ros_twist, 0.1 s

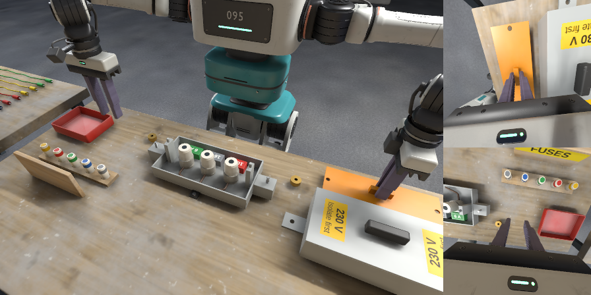R 435 -251 130, 0 0 -100, 5 -100 0, 37. L 325 466 43, -1 0 -100, 100 4 -1, 13. Base. Camera 807 294 521, -65 -34 -68, -45 89 -2

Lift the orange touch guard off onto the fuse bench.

right_twist: {linear: {x: 0.000, y: 0.000, z: 0.000}, angular: {x: 0.00, y: 0.00, z: 0.00}}
right_gripper: {position: 0.037}
left_twist: {linear: {x: 0.000, y: 0.004, z: -0.064}, angular: {x: 0.00, y: 0.00, z: 0.00}}
left_gripper: {position: 0.000}
cmd_vel: {linear: {x: 0.000, y: 0.000}, angular: {z: 0.00}}
